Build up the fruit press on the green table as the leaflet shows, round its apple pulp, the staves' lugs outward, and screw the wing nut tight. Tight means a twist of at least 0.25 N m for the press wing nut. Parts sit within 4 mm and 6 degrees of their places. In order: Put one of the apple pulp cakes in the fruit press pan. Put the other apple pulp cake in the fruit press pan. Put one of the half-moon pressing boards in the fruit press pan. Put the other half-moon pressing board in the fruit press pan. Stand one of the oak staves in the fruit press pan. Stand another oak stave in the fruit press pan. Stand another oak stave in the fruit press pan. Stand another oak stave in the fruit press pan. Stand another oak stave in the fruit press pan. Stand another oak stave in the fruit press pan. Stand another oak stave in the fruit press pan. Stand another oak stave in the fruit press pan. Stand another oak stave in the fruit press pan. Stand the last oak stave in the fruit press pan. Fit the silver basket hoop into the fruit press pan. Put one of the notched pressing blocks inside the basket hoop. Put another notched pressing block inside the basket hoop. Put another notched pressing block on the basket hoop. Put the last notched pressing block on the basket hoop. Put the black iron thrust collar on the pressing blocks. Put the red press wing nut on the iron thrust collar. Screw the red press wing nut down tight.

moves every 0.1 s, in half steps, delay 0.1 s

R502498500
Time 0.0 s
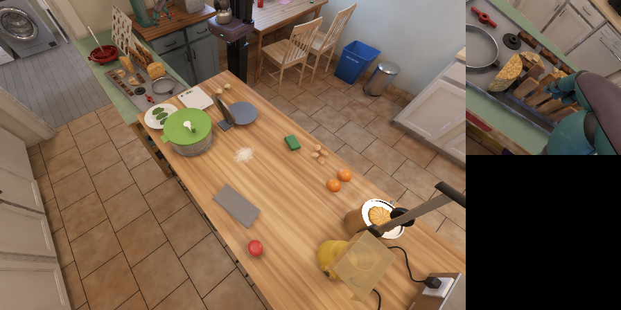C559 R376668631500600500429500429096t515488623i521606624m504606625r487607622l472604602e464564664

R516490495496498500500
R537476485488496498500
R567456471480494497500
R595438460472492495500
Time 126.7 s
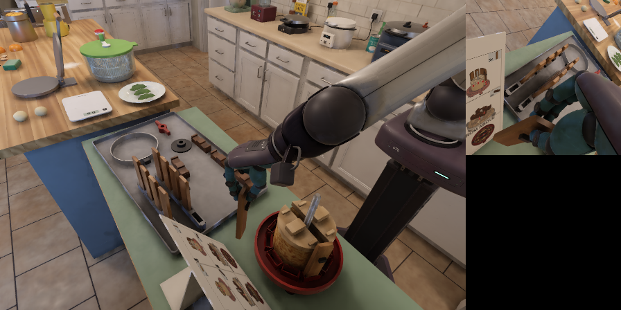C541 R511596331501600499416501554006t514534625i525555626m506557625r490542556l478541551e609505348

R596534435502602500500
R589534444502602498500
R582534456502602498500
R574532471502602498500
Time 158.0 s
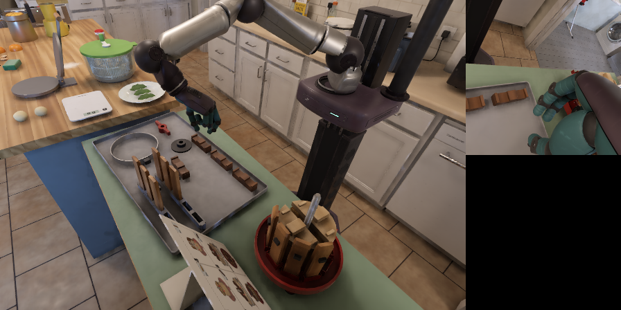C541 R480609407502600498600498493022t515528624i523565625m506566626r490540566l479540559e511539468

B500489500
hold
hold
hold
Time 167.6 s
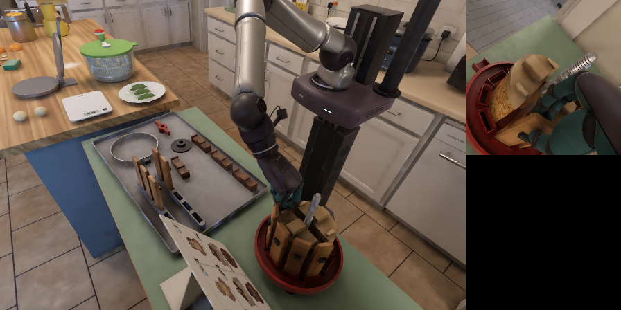C541 R534622351501600498575498434018t515530625i524563625m507563625r490543557l478541552e513531447

Rr500498507l501498506
R500492502r500500504l501499504
R500464502r500500504l501499504
R496432504500502500500
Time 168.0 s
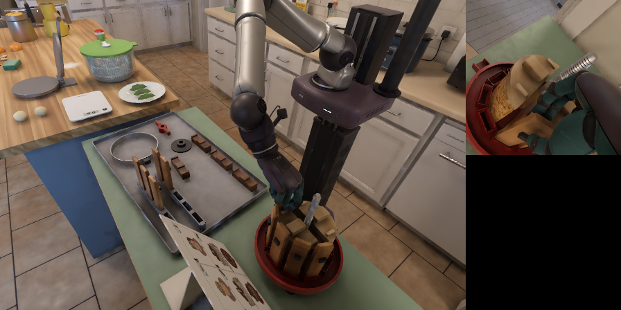C541 R534620351501600498575498434022t515528624i524565625m506566625r490541563l479539558e513530447

R481424508500510500500r500500502
R459434512500524500500l500500501
R416462522500548500500r500499501
R374484532500572500500r500499501
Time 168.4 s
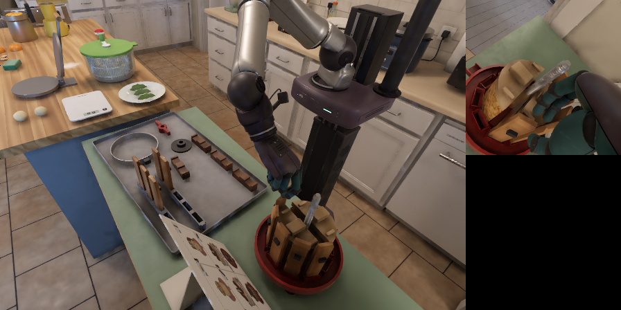C541 R530610352501600498569498428022t515528624i524565625m506566625r490541565l479539559e516525451

R343506541500588500500
R329518544500598500500
R321526545500602500500
R319528543502602500500
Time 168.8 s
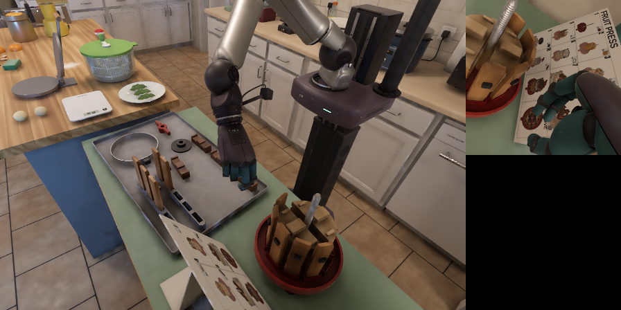C541 R505611358501600499527499404022t515528624i524565625m506566625r490540566l478539560e518520459

R317528545502602502500
R319528545502604502500
R319530543500604502500
R325532542500600502500
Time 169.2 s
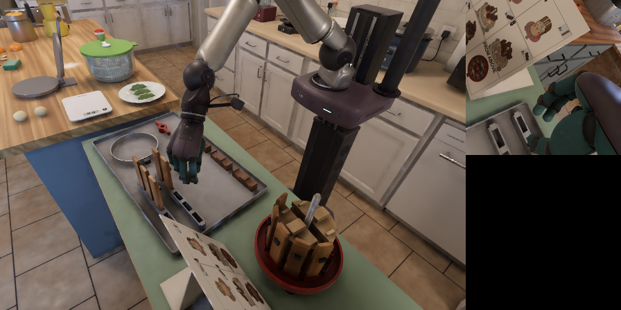C541 R476617366501600500470501405022t515528624i524565625m506566625r490540566l478539560e521516456

R348534534500586504500
R382532527500568504500
R427524517500542504500
hold
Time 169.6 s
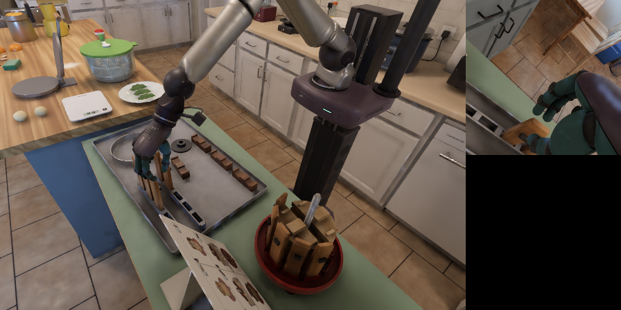C541 R452622372501600500430501429022t515528624i524565625m506566625r490540566l478539560e523518442

hold
hold
hold
R500516500
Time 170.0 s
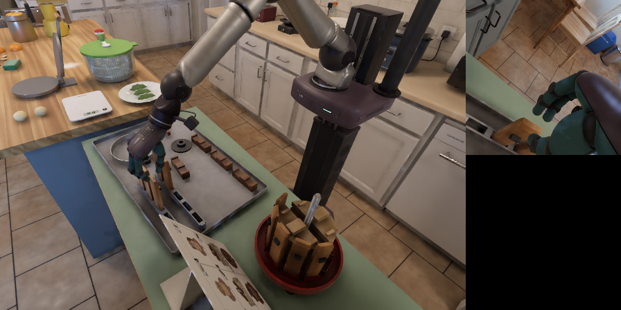C541 R449623372500600500426500433022t515528624i524565625m506566625r490540566l478539560e524520438

R500532500500502500500
R500544500
R502544500
R502532502
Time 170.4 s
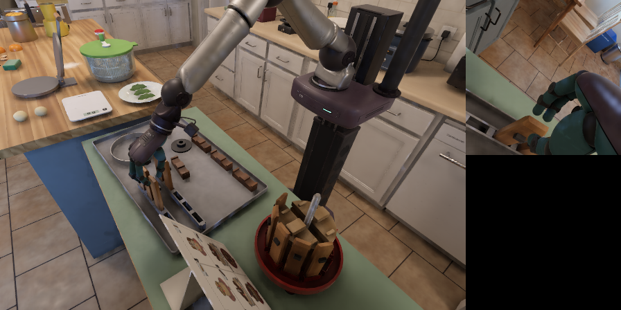C541 R449629372500600500425500433022t515528624i524565625m506566625r490540566l478539560e522522437

R502516502500500502500
hold
R502500502
hold
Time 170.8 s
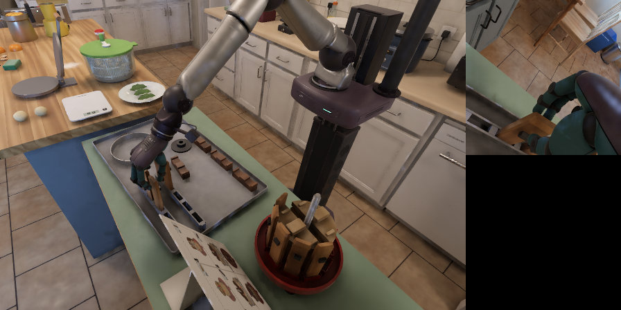C541 R449632372500600500425500433022t515528624i524565625m506566625r490540566l478539560e521524436

hold
Rt500505500i500495500m500495500
hold
Rt500505500i500495500m500495500
Rt500505500i499495500m500495500
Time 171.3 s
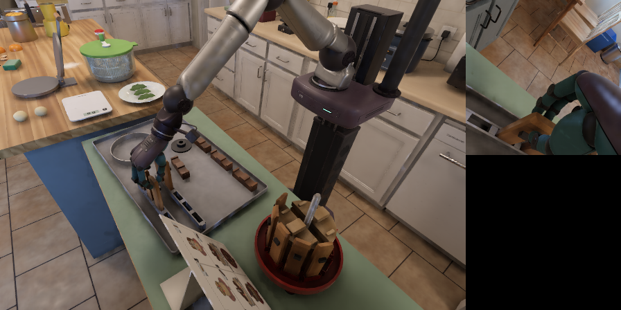C541 R449632372499600500425500433014t515532624i524561625m506561625r490540566l478539560e521524436

Rt500504500i500495500m500495500
Rt499500500m500494500
Rt500506498i499498499m500498498
Rt501514495i498495498m500496497r500500498l501501498
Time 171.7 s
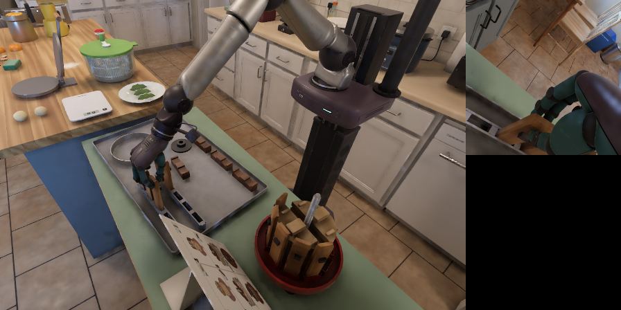C541 R449632372499600500425500433009t515533625i524557626m506557626r490540566l478539560e521524436

Rt502522492i498493497m499493496r500500497
Ri498491496m499491495r500500497l501500497
R502478502i498490496r500500497l501500497
R502444502r500500497
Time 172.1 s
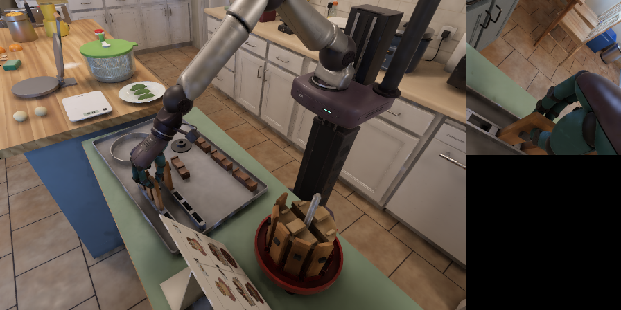C541 R449632372499600500425500433007t515536624i523558625m506558625r490540563l479539557e521524436

R510412495500504500500r500500497l500500498
R523400484500508500500r500500497l500500498
R547400464500518500500
R579406439500530500500m500491497r500501498l500501498
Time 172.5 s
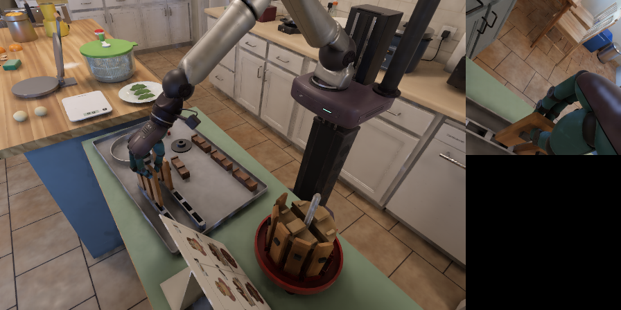C541 R452617370499600500423500437006t515536624i523558625m506557625r490540559l479540554e530515434

R605406420500542500500
R622404412500550500500
R630402412500552500500r500501499l500501499
R637404415500554500500
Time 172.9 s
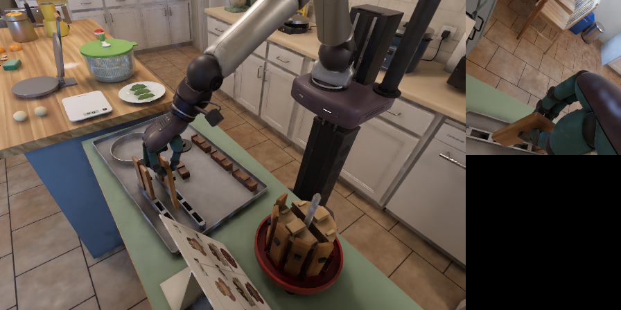C541 R467604358500600500411500454007t515536624i523558625m506557626r490541558l478541552e548508421

R641408419500556502500
R645414422500556502500r499501499l500501499e636504453
R652420428502558502500
R655422434502558500500
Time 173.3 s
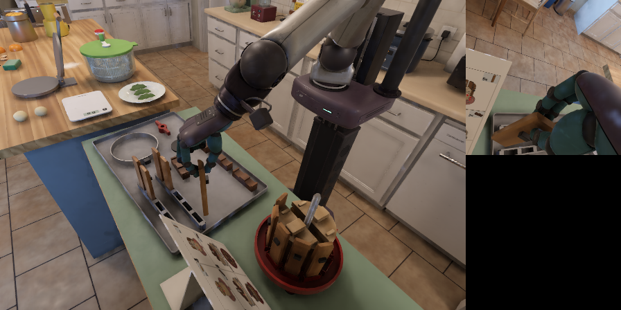C541 R490590344500600500401500483007t515536624i523558625m506557626r490542556l478542551e574506410

R661430439502558500500
R666440445502558500500
R672456452502560500500
R677476458502560500500
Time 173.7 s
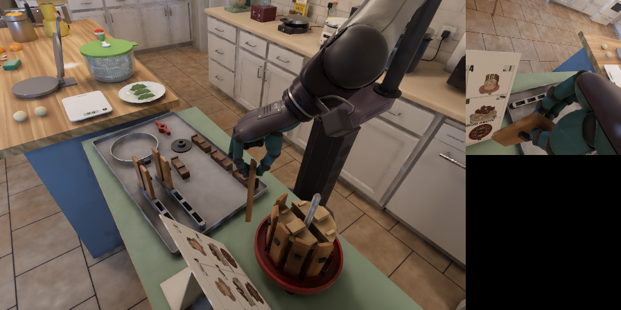C541 R515579333500600500401500516006t515536624i523558625m506557626r490542556l478542551e590509405

R682490465502560500500
R684498471502560500500
R675502480502558500500
R655506486502552500500
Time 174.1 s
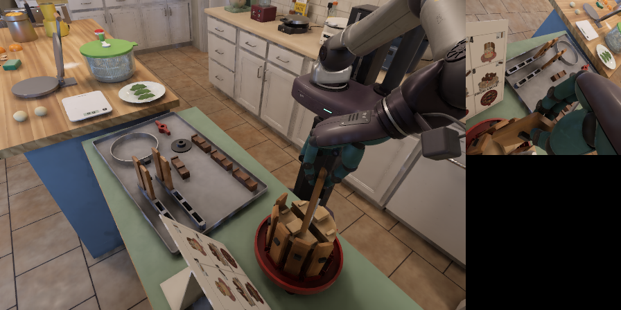C541 R544577326500600500412500548006t515536624i523558625m506557626r490542556l478542551e600517399

R622528493502540498500
R580558499500526498500
R544598502
R520636504
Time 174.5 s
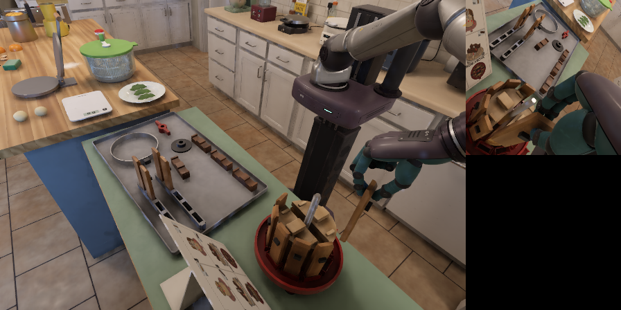C541 R563582324500600500425500566006t515536624i523558625m506557626r490542556l478542551e606525394

R508650503i499491497m499490495r500501499
R504636504
R501598506500502500500
R501556506
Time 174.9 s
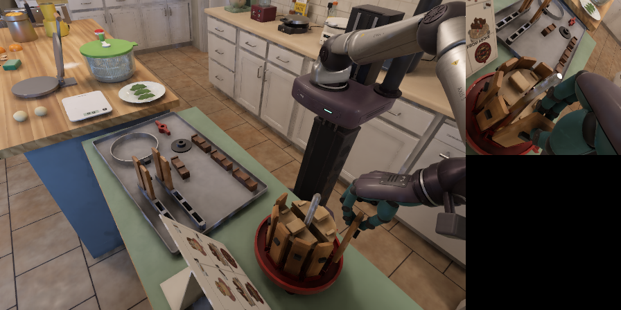C541 R565605324500600500425500567006t515536624i523558625m506557625r490543556l478542551e608532391

hold
hold
hold
hold
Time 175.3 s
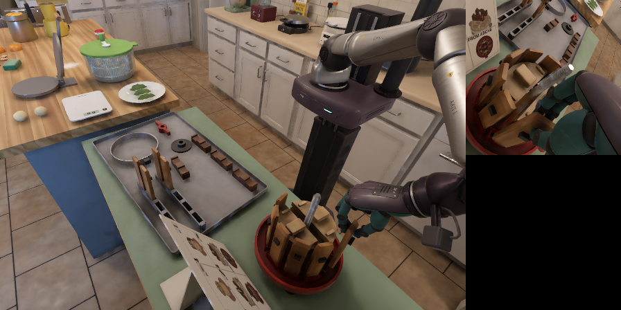C541 R565610324500600500426500567006t515536624i523558625m506557625r490543556l478542551e609535390

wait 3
R498496504
hold
hold
R495502511502498502500
R489508515502496504500
R491520515
R495528511
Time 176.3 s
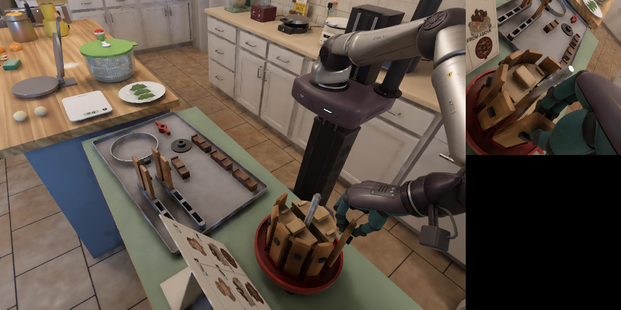C541 R564611325499600501425499567006t515536624i523558625m506557625r490543556l478542551e609534390

R499534506
R500534504
R500524504
R500512504
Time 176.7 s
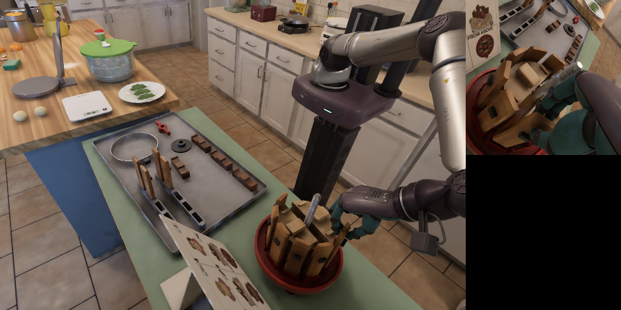C541 R563616326499600502425498566006t515536624i523558625m506557625r490543556l478542551e610536390

hold
hold
hold
R500514502
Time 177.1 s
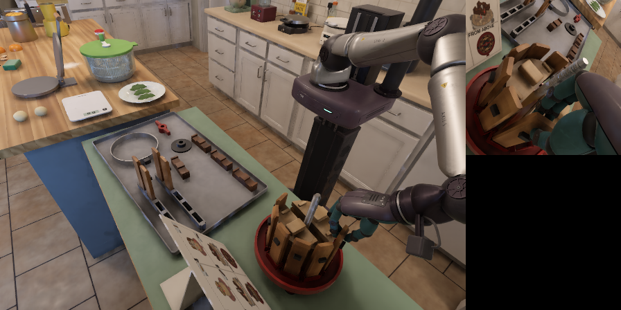C541 R563618326499600502425498566006t515536624i523558625m506557625r490543556l478542551e610537389

R500526504
R500526504
R500516504
hold
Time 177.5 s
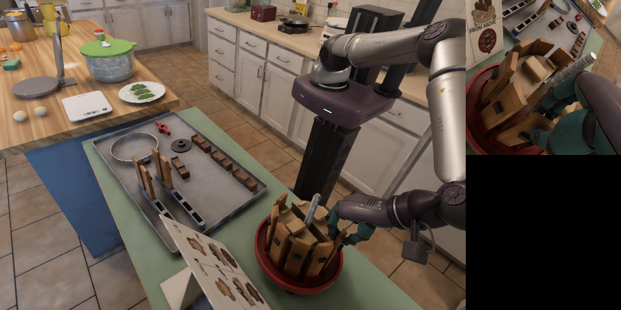C541 R563621326498600502425498566006t515536624i523558625m506557625r490543556l478542551e610538389

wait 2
Rt501510497i499495499m500495498
Rt499500500i500499500m500499500
Rt500498500i500502500m500502500
Rt500496500i500504500m500504500
Rt500494500i500507500m500508500r500499502l500499501
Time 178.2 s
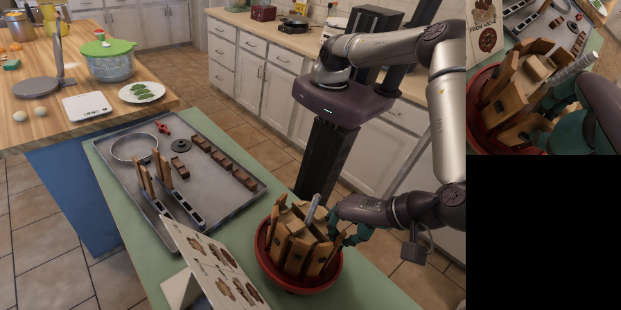C541 R563622326498600502425498566010t515533625i524558626m506558626r490543556l478542551e610539388

Rt500495500r500498506l501498505
Rm500504500r500499504l500499503
Rm500501500r500497504l501499505
R500478502r500498504l500500503
